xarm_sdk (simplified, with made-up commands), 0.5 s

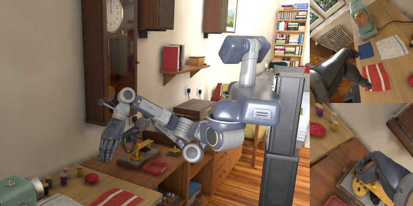R 617 -152 102, 0 0 -100, 100 2 0, 19, tips 16 29 124, 24 63 125, 7 64 125, -10 40 62, -21 39 56. L 533 211 248, 12 -11 -99, 3 -99 11, 96, tips 15 12 123, 21 -106 124, 4 -106 125, -13 -107 122, -28 -104 102. Base. Camera -1 1128 709, 34 -91 -24, -94 -35 2
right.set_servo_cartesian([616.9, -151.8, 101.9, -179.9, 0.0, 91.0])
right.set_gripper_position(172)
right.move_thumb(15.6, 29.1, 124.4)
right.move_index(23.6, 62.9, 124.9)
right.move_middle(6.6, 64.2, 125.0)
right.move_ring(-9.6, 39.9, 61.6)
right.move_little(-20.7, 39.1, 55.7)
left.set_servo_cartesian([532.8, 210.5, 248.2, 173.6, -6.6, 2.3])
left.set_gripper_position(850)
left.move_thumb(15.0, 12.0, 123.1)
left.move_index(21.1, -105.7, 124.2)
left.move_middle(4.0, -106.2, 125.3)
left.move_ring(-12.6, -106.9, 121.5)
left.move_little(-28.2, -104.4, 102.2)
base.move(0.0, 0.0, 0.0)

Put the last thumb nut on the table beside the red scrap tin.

right.set_servo_cartesian([609.8, -156.1, 119.6, -179.9, 0.0, 91.0])
right.set_gripper_position(38)
right.move_thumb(15.7, 39.0, 122.0)
right.move_index(22.9, 59.5, 123.9)
right.move_middle(6.3, 60.4, 123.7)
right.move_ring(-9.6, 39.8, 58.2)
right.move_little(-20.9, 40.2, 52.5)
left.set_servo_cartesian([533.0, 210.5, 248.1, 173.6, -6.6, 2.3])
base.move(0.2, 0.0, 0.0)
